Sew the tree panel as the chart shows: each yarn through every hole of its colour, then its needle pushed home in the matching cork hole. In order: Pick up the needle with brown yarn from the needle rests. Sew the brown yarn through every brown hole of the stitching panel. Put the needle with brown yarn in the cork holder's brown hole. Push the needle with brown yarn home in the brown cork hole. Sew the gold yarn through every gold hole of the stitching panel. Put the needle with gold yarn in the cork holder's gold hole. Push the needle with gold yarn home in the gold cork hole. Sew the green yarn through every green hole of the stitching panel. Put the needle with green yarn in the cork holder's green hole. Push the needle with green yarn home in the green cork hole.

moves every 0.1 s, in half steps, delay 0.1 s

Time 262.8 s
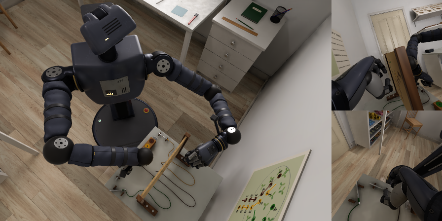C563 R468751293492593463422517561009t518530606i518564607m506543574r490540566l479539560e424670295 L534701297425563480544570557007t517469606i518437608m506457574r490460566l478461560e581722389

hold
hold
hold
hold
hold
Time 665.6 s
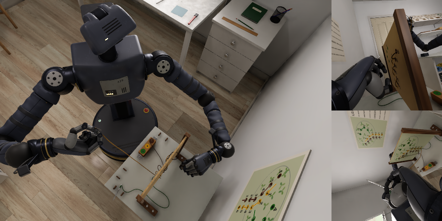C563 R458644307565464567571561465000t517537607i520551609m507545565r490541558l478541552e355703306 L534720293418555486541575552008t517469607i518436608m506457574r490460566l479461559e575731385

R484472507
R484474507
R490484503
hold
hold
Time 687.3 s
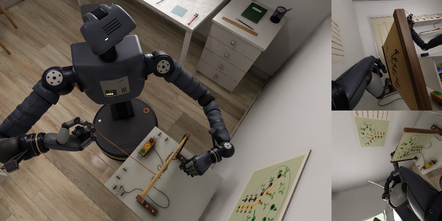C563 R455639308564463567571561465000t517537607i520551609m507545565r490541558l478541552e354699306 L534720293418555486541575552008t517469607i518436608m506457574r490460566l479461559e575731385

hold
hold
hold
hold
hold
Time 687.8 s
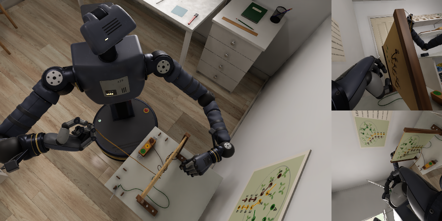C563 R455639308564463567571561465000t517537607i520551609m507545565r490541558l478541552e354699306 L534720293418555486541575552008t517469607i518436608m506457574r490460566l479461559e575731385

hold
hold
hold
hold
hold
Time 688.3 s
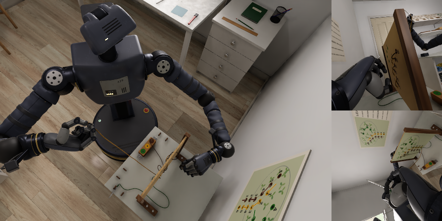C563 R455639308564463567571561465000t517537607i520551609m507545565r490541558l478541552e354699306 L534720293418555486541575552008t517469607i518436608m506457574r490460566l479461559e575731385

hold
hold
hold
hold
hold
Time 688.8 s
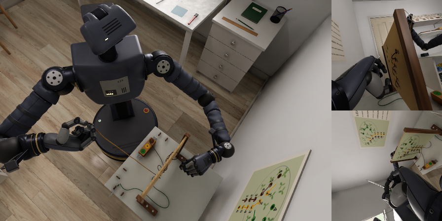C563 R455639308564463567571561465000t517537607i520551609m507545565r490541558l478541552e354699306 L534720293418555486541575552008t517469607i518436608m506457574r490460566l479461559e575731385

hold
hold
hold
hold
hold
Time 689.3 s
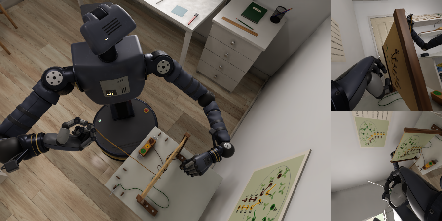C563 R455639308564463567571561465000t517537607i520551609m507545565r490541558l478541552e354699306 L534720293418555486541575552008t517469607i518436608m506457574r490460566l479461559e575731385

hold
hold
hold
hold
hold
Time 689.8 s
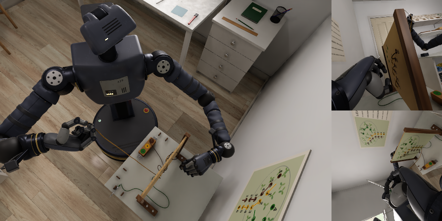C563 R455639308564463567571561465000t517537607i520551609m507545565r490541558l478541552e354699306 L534720293418555486541575552008t517469607i518436608m506457574r490460566l479461559e575731385

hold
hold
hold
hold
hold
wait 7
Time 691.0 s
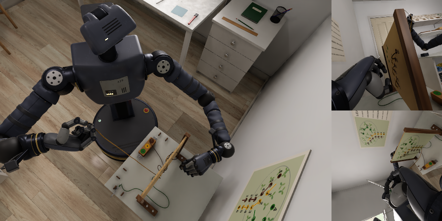C563 R455639308564463567571561465000t517537607i520551609m507545565r490541558l478541552e354699306 L534720293418555486541575552008t517469607i518436608m506457574r490460566l479461559e575731385

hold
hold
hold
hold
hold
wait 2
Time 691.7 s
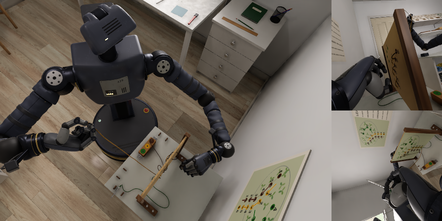C563 R455639308564463567571561465000t517537607i520551609m507545565r490541558l478541552e354699306 L534720293418555486541575552008t517469607i518436608m506457574r490460566l479461559e575731385

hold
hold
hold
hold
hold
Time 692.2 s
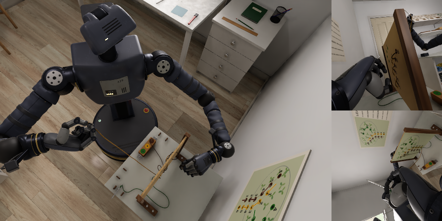C563 R455639308564463567571561465000t517537607i520551609m507545565r490541558l478541552e354699306 L534720293418555486541575552008t517469607i518436608m506457574r490460566l479461559e575731385

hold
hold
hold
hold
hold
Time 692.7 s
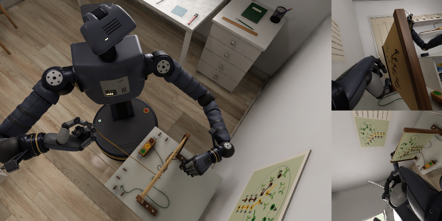C563 R455639308564463567571561465000t517537607i520551609m507545565r490541558l478541552e354699306 L534720293418555486541575552008t517469607i518436608m506457574r490460566l479461559e575731385

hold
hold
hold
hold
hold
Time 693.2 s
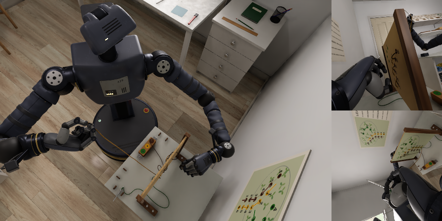C563 R455639308564463567571561465000t517537607i520551609m507545565r490541558l478541552e354699306 L534720293418555486541575552008t517469607i518436608m506457574r490460566l479461559e575731385

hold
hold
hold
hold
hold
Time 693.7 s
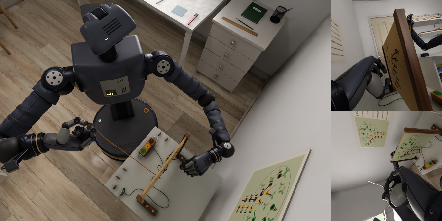C563 R455639308564463567571561465000t517537607i520551609m507545565r490541558l478541552e354699306 L534720293418555486541575552008t517469607i518436608m506457574r490460566l479461559e575731385

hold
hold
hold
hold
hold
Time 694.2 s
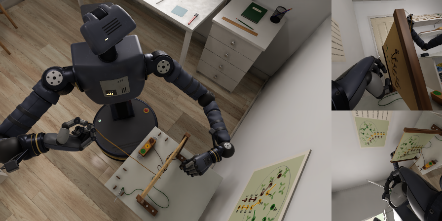C563 R455639308564463567571561465000t517537607i520551609m507545565r490541558l478541552e354699306 L534720293418555486541575552008t517469607i518436608m506457574r490460566l479461559e575731385

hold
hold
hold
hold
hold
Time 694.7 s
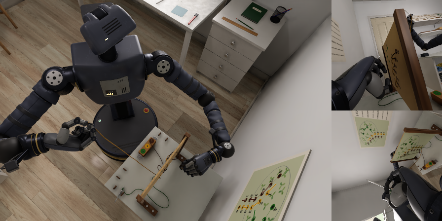C563 R455639308564463567571561465000t517537607i520551609m507545565r490541558l478541552e354699306 L534720293418555486541575552008t517469607i518436608m506457574r490460566l479461559e575731385

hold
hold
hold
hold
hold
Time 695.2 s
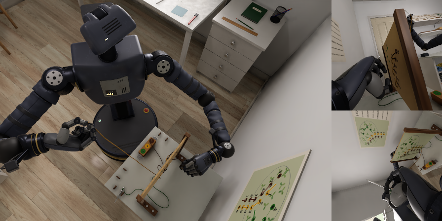C563 R455639308564463567571561465000t517537607i520551609m507545565r490541558l478541552e354699306 L534720293418555486541575552008t517469607i518436608m506457574r490460566l479461559e575731385

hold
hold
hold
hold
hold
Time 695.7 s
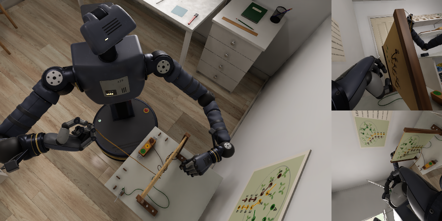C563 R455639308564463567571561465000t517537607i520551609m507545565r490541558l478541552e354699306 L534720293418555486541575552008t517469607i518436608m506457574r490460566l479461559e575731385

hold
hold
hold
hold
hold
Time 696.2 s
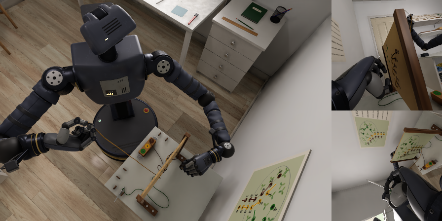C563 R455639308564463567571561465000t517537607i520551609m507545565r490541558l478541552e354699306 L534720293418555486541575552008t517469607i518436608m506457574r490460566l479461559e575731385

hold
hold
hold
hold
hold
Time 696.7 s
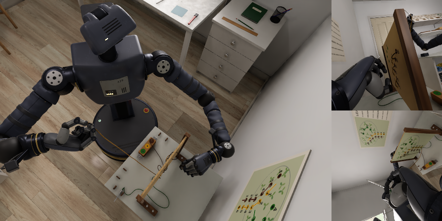C563 R455639308564463567571561465000t517537607i520551609m507545565r490541558l478541552e354699306 L534720293418555486541575552008t517469607i518436608m506457574r490460566l479461559e575731385

R506512500519502511500e488488507
R512524497537506522500e477480513
R514528497544508528500
R516526499544506528500
R518526499544506530500
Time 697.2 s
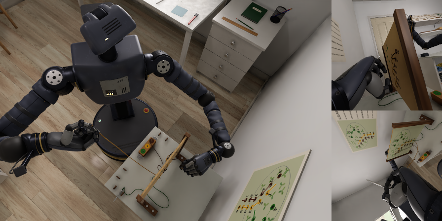C563 R457642307572459556561576478000t517537607i520551609m507545565r490541558l478541552e350696308 L534720293418555486541575552008t517469607i518436608m506457574r490460566l479461559e575731385

R518526499544506530500
R518526501544508528500
R518524503546508528500
R518524503546506528500
R520524505544506530500
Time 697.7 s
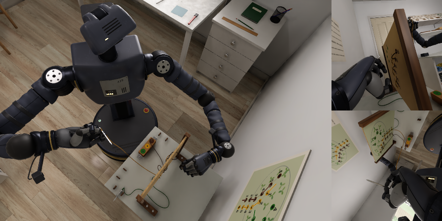C563 R463649307585461535538592510000t517537607i520551609m507545565r490541558l478541552e350691308 L534720293418555486541575552008t517469607i518436608m506457574r490460566l479461559e575731385

R522524505544506530500
R522522505544508528500
R524522505544508528500
R526522507544506528500e517476487 Le500500502
R528524509546506528500
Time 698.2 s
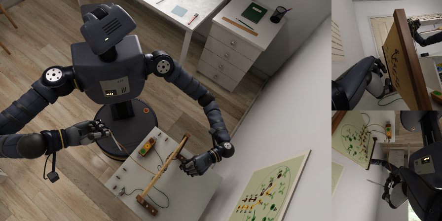C563 R469656307596475515515587546000t517537607i520551609m507545565r490541558l478541552e353685305 L534720293418555486541575552008t517469607i518436608m506457574r490460566l479461559e575731385

R528524509546508530500
R531524510544508530500
R533524510544508528500
R537524510544506528500
R541526512544506528500
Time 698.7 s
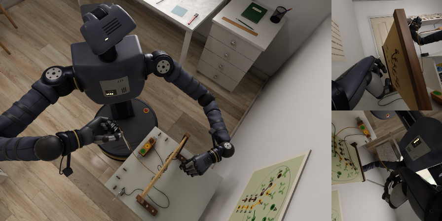C563 R477664309600498503499563578000t517537607i520551609m507545565r490541558l478541552e360680301 L534720293418555486541575552008t517469607i518436608m506457574r490460566l479461559e575731385

R545530514544508528500
R549534515546508528500
R559540515546508528500
R569546516543508526500
R583556516537508522500
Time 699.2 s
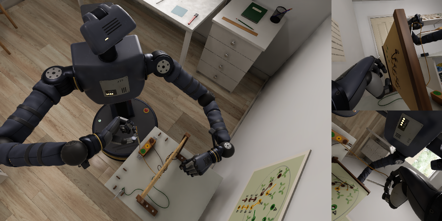C563 R490674313597524501493524597000t517537607i520551609m507545565r490541558l478541552e373678295 L534720293418555486541575552008t517469607i518436608m506457574r490460566l479461559e575731385

R587566513531506518500
R567582509521504513500
R540596506510502505500e534544494
R514608503e508554500
R500614502
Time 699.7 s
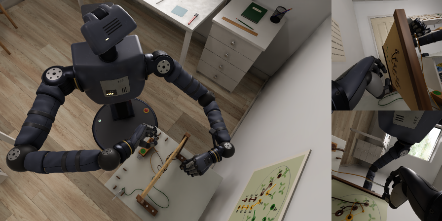C563 R509694316592538505495499600000t517537607i520551609m507545565r490541558l478541552e390685291 L534720293418555486541575552008t517469607i518436608m506457574r490460566l479461559e575731385

R496618502
R494616504
R490608509
R483594513
R471564522
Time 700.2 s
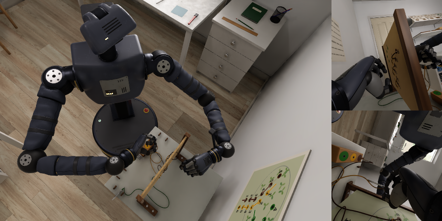C563 R508725317593538505495499600000t517537607i520551609m507545565r490541558l478541552e388702293 L534720293418555486541575552008t517469607i518436608m506457574r490460566l479461559e575731385

R464534530
R462516530
R465508528
R479502517
hold
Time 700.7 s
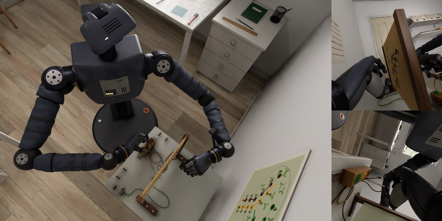C563 R499735324593538504496499600000t517537607i520551609m507545565r490541558l478541552e379708296 L534720293418555486541575552008t517469607i518436608m506457574r490460566l479461559e575731385

R500500500
hold
hold
hold
hold
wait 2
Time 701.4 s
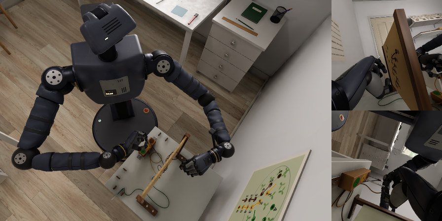C563 R498735325592538505495499600000t517537607i520551609m507545565r490541558l478541552e378707297 L534720293418555486541575552008t517469607i518436608m506457574r490460566l479461559e574731385

hold
hold
hold
hold
hold
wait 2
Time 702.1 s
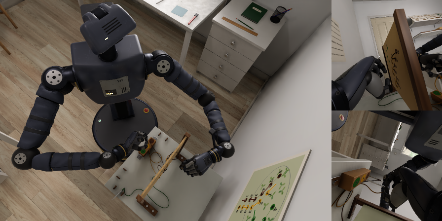C563 R498735325592538505495499600000t517537607i520551609m507545565r490541558l478541552e378707297 L534720293418555486541575552008t517469607i518436608m506457574r490460566l479461559e575731385

hold
hold
hold
hold
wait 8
R498504500502502496500
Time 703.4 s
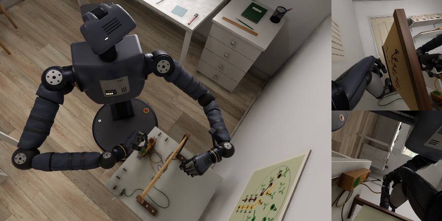C563 R498735325592538505495499600000t517537607i520551609m507545565r490541558l478541552e378707297 L534720293418555486541575552008t517469607i518436608m506457574r490460566l479461559e575731385

R498510500504502494500
R498512500504500494500
R498512500
R500512500
R500512500
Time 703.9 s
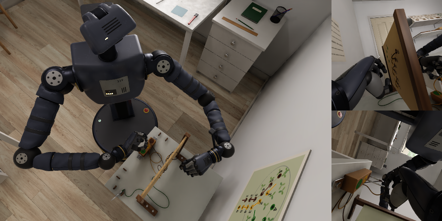C563 R498737325594534505496497600000t517537607i520551609m507545565r490541558l478541552e377712298 L534720293418555486541575552008t517469607i518436608m506457574r490460566l479461559e575731385

R500514500
R498516500
R500516500
R500516500
R500510500
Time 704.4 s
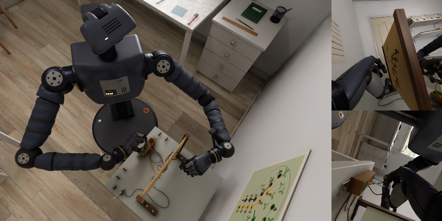C563 R498741325594534505496497600000t517537607i520551609m507545565r490541558l478541552e377714299 L534720293418555486541575552008t517469607i518436608m506457574r490460566l479461559e575731385

hold
hold
R500500502
hold
hold
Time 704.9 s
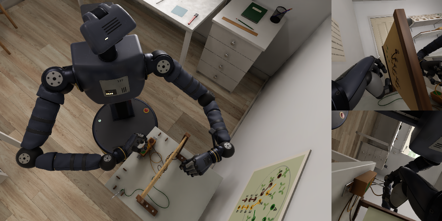C563 R498742325594534505496497600000t517537607i520551609m507545565r490541558l478541552e377714299 L534720293418555486541575552008t517469607i518436608m506457574r490460566l479461559e575731385

hold
hold
hold
hold
hold
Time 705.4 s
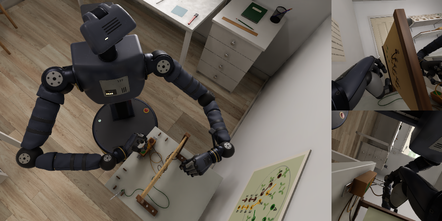C563 R498742325594534505496497600000t517537607i520551609m507545565r490541558l478541552e377714299 L534720293418555486541575552008t517469607i518436608m506457574r490460566l479461559e575731385

hold
hold
hold
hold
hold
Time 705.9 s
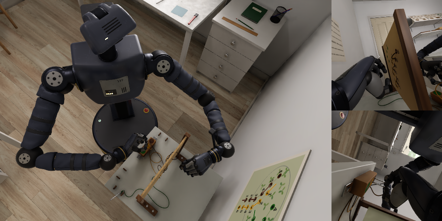C563 R498742325594534505496497600000t517537607i520551609m507545565r490541558l478541552e377714299 L534720293418555486541575552008t517469607i518436608m506457574r490460566l479461559e575731385

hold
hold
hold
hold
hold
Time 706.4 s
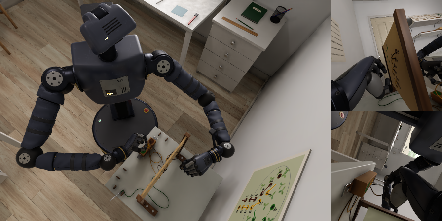C563 R498742325594534505496497600000t517537607i520551609m507545565r490541558l478541552e377714299 L534720293418555486541575552008t517469607i518436608m506457574r490460566l479461559e575731385

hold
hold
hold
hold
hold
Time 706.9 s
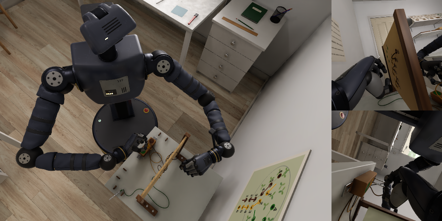C563 R498742325594534505496497600000t517537607i520551609m507545565r490541558l478541552e377714299 L534720293418555486541575552008t517469607i518436608m506457574r490460566l479461559e575731385

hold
Rt500503499i500497498r500501500
Rt500501499i500499499
Rt500499500i500501500r500499500
Rt500497500i500502500r500499500
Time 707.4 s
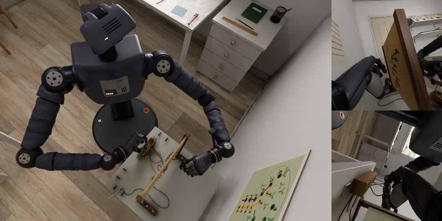C563 R498742325594534505496497600000t517537607i520552609m507545565r490542558l478541552e377714299 L534720293418555486541575552008t517469607i518436608m506457574r490460566l479461559e575731385

Rt500496500i500504500
Rt500491501i499511500m500499503r500500502l500500502
Rt500495501m500499505r500500504
Rt500498500i498507500m500499507r500499504l501498505
Rm500500506r500498503
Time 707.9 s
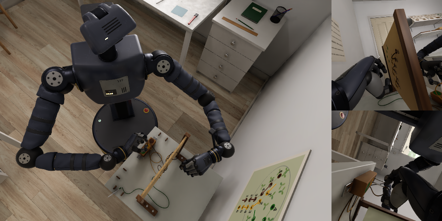C563 R498742325594534505496497600007t517530607i519561608m507544567r490541560l478541554e377714299 L534720293418555486541575552008t517469607i518436608m506457574r490460566l479461559e575731385

Ri499500499r500499503l500500503
Rm500500502l500500502
Rr500500502l500500502
R498500500r500500502
R494498498m500500501r500501501
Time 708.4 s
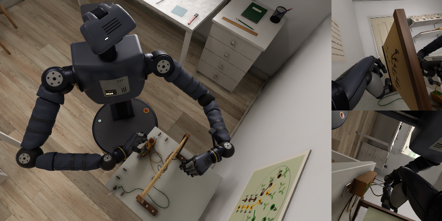C563 R498742325594534505496497600007t517531607i518563608m507544573r490539564l478539558e377714299 L534720293418555486541575552008t517469607i518436608m506457574r490460566l479461559e575731385

R490494499r500501501
R490486501
R492478498
R500476494
R509482487
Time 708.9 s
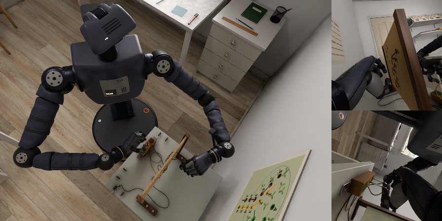C563 R496739324594534505496497600007t517531607i518563608m507543574r490540566l479539559e375713299 L534720293418555486541575552008t517469607i518436608m506457574r490460566l479461559e575731385

R519490479
R521496477
R513500485
hold
R500500500
